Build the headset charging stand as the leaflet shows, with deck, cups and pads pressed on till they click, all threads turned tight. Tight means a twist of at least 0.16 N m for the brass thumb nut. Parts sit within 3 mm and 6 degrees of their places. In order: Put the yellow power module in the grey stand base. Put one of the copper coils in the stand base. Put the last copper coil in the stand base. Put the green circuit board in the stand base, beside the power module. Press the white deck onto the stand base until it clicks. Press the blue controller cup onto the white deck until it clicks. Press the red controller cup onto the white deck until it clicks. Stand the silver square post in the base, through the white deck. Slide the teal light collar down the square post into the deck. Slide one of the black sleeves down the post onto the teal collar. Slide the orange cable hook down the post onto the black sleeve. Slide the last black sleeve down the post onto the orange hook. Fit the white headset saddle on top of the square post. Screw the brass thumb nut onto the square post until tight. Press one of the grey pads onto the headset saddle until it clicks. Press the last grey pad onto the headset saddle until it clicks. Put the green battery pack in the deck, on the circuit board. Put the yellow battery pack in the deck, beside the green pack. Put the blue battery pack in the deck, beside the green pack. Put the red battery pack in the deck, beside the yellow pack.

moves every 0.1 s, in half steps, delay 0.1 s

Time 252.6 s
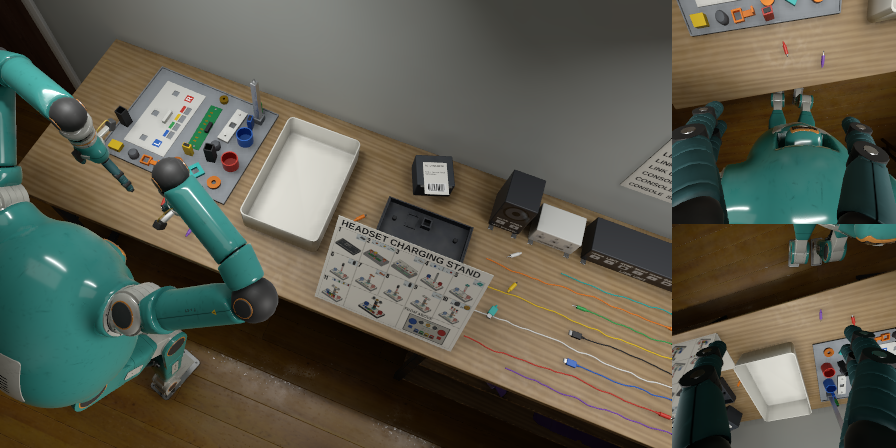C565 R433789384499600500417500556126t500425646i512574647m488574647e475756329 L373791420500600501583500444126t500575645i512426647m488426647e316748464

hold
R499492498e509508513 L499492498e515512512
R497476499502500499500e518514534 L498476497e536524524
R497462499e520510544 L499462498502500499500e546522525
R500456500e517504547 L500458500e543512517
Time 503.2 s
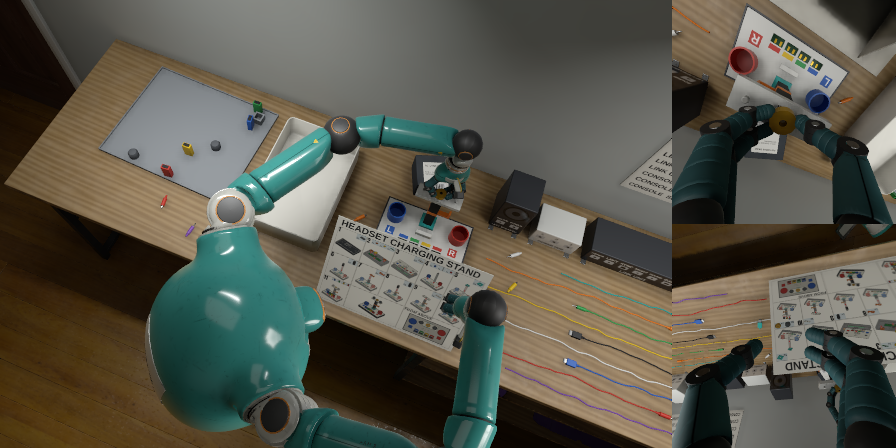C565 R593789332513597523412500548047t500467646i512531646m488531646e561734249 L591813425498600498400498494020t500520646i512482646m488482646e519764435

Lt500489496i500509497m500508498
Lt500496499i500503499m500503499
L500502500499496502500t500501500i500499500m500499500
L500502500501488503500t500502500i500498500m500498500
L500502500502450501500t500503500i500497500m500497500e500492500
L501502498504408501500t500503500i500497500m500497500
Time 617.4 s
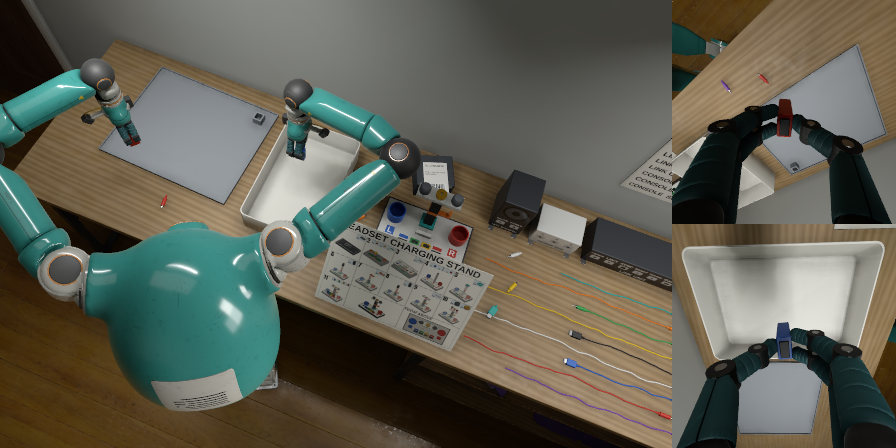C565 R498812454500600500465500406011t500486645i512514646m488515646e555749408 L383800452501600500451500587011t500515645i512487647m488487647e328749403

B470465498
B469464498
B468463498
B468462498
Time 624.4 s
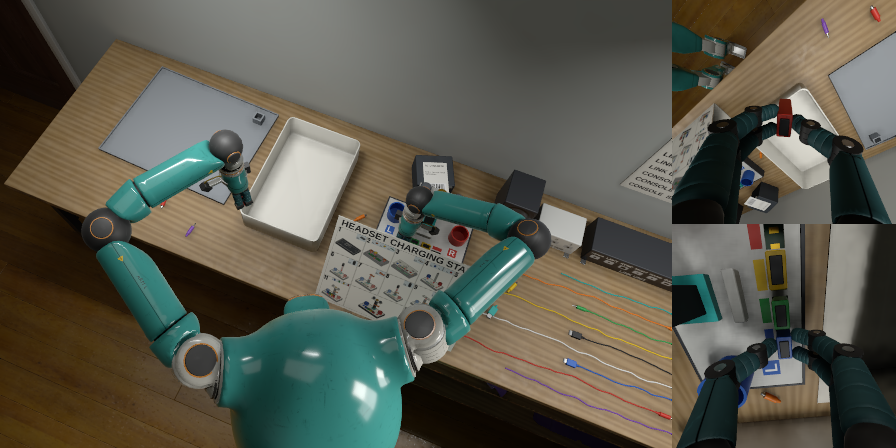C565 R572857409498600498460497408016t500484646i512516647m488517646e625764369 L455800409501600500453500588011t500515645i512487647m488487647e399749362

Rt500497500m500501500
Rt500497500
hold
Rm500501500
R500494500
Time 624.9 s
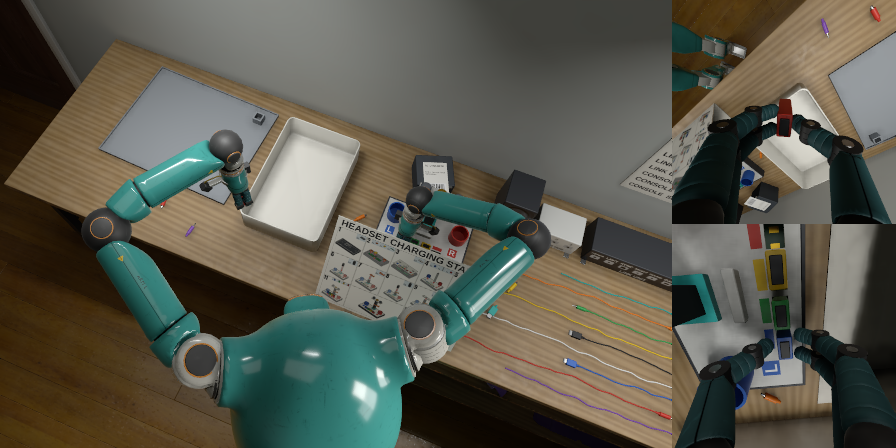C565 R572857409498600498460497408022t500480646i512519647m488519646e625764369 L455800409501600500453500588011t500515645i512487647m488487647e399749362

R500478500
R498456502
R494434501
R490412501
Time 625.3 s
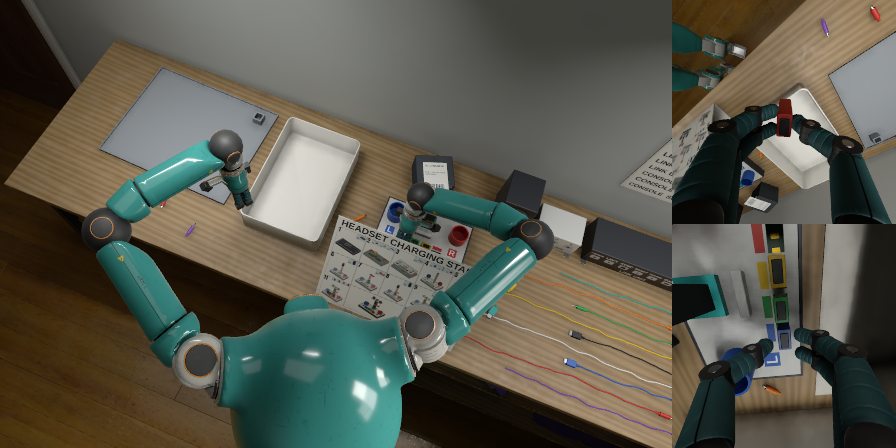C565 R572848409498600498460498408023t500479646i512519647m488520646e626761367 L455800409501600500453500588011t500515645i512487647m488487647e399749362

R482390501500500498500e500456486
R478378501
R476374501502498498500
R478376501
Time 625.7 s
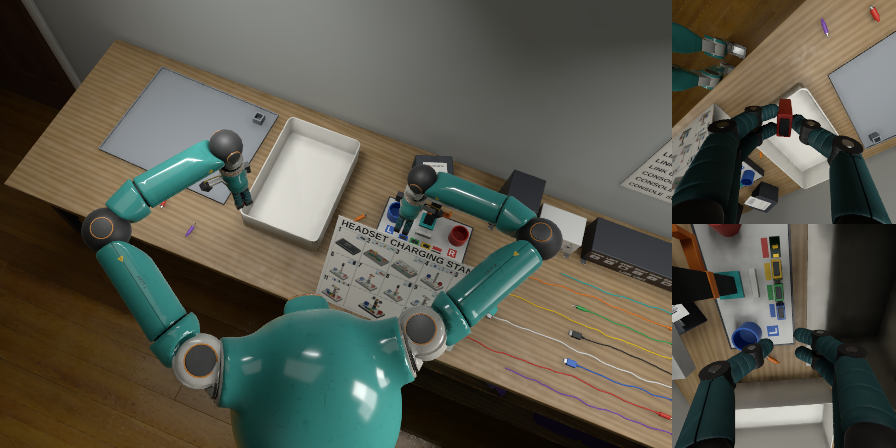C565 R567822409499600499461499408023t500479646i512519647m488520646e626752364 L455800409501600500453500588011t500515645i512487647m488487647e399749362

R477374503500500498500
R475376503
R476378501500500498500e473460508
R480404501500498498500e477464507
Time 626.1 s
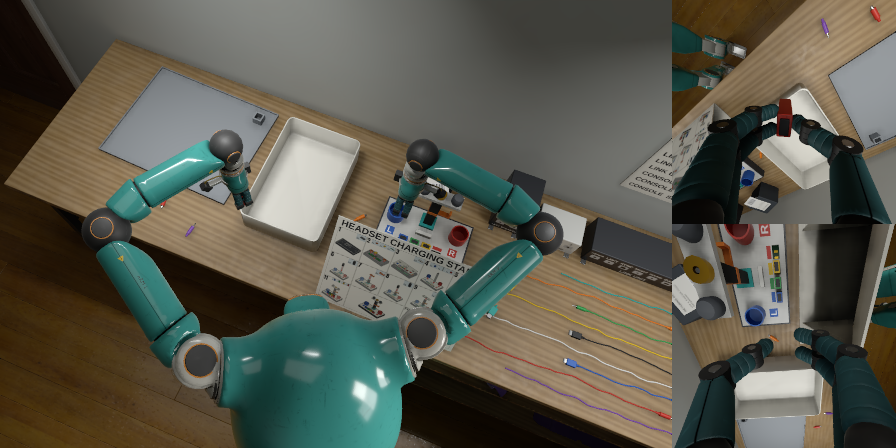C565 R562795409499600500461500408023t500479646i512519647m488520646e622744365 L455800410501600500453500588011t500515645i512487647m488487647e399749362

R484452500
R490492501
hold
hold
